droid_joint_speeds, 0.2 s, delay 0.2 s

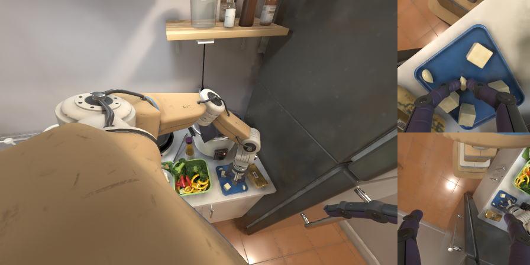R joints 156 7 -113 114 -45 54 116, 260 -84 473, 0 0 -100, 0 100 0, 126, tips 0 -74 146, 0 74 147. L joints 70 17 -112 71 -57 -9 86, 382 204 20, -1 0 -100, -53 85 0, 7, tips 0 12 146, 0 -11 146. Torso joints 694. Base. Head 54 47. Camera 62 66 704, 39 55 -73, 81 -58 0

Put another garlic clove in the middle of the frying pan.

[0.00, 0.00, 0.00, 0.00, 0.00, 0.00, 0.00, 0.00, 0.000, 0.000, 0.000, 0.000, 0.000, 0.000, 0.12, 0.10, 0.08, 0.25, -0.15, -0.04, 0.12, 1.00, 0.000, 0.000, 0.000, 0.000, 0.000, 0.000, 0.000, 0.000, 0.000, 0.00, 0.00, 0.00]
